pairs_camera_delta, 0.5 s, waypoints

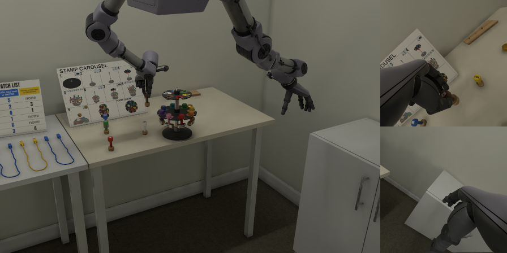R 443 -71 1689, -1 91 41, 87 -19 45, 96, tips 15 -12 123, 26 105 124, 5 106 125, -16 106 122, -40 102 103. L -210 -162 1958, -2 91 41, 39 38 -84, 18, tips 15 -28 125, 22 -61 125, 5 -61 125, -12 -42 59, -27 -39 53. Base. Camera 1608, 1 -91 -41

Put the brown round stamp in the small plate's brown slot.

R: position x=+0 y=+0 z=+0 rotation rx=+0.0 ry=+0.0 rz=-0.1 | L: position x=+66 y=+5 z=-181 rotation rx=-0.5 ry=+10.8 rz=+4.2 grip=-14 thumb thumb_x=+0 thumb_y=-5 thumb_z=-1 index index_x=+0 index_y=+2 index_z=+0 middle middle_x=+0 middle_y=+4 middle_z=-2 ring ring_x=+0 ring_y=+0 ring_z=-1 little little_x=+0 little_y=+0 little_z=+0 | base forward=+0 left=+0 turn_left=+0.0
